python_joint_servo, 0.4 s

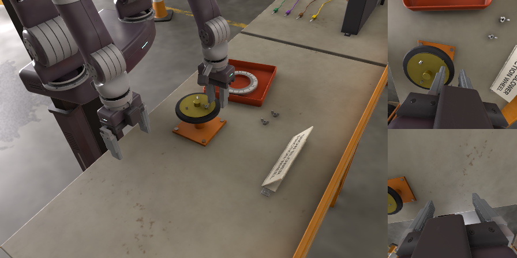R joints 20 -3 40 118 0 24 -9, 305 -279 183, 1 0 -100, -19 -98 0, 94. L joints -27 34 24 91 1 30 105, 426 -1 123, 0 -1 -100, 98 -20 1, 34. Torso joints 831. Base. Camera 724 -712 750, -35 63 -69, 91 40 -9
right.servo_j([0.354, -0.057, 0.706, 2.062, 0.000, 0.423, -0.162])
right.gripper.move(0.094)
left.servo_j([-0.476, 0.589, 0.419, 1.594, 0.012, 0.532, 1.834])
left.gripper.move(0.034)
torso.move(0.831)
base.move(0.000, 0.000, 0.000)

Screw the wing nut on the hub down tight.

right.servo_j([0.355, -0.059, 0.706, 2.065, 0.000, 0.422, -0.162])
left.servo_j([-0.580, 0.645, 0.387, 1.515, -0.008, 0.584, 1.955])
